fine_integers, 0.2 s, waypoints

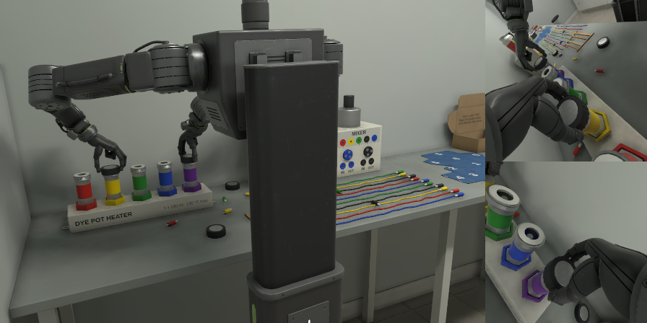R 483 59 180, 0 -1 -100, 96 27 0, 57, tips 13 5 105, 20 75 105, 5 74 105, -9 36 47, -18 35 43. L 496 323 179, 0 0 -100, 17 98 0, 57, tips 12 -4 105, 21 -74 105, 6 -74 105, -9 -35 47, -18 -35 43. Base. Camera -825 453 528, 88 -40 -27, -43 -90 -4
48344,5930,18034,18921,25014,-156,5698,1316,487,10477,1973,7475,10524,456,7416,10549,-863,3582,4676,-1837,3503,4261,49644,32302,17886,2726,31295,28,5710,1203,-443,10459,2103,-7379,10525,584,-7447,10531,-854,-3469,4727,-1837,-3480,4256,0,0,0

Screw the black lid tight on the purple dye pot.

48297,5898,18053,12324,28833,-93,6196,1315,279,10476,1972,7666,10523,461,7587,10546,-894,3520,4737,-1804,3503,4260,49667,32319,17889,-5658,30920,16,6286,1297,-181,10457,2100,-7670,10525,583,-7637,10529,-887,-3525,4713,-1810,-3481,4248,-5,-3,-1
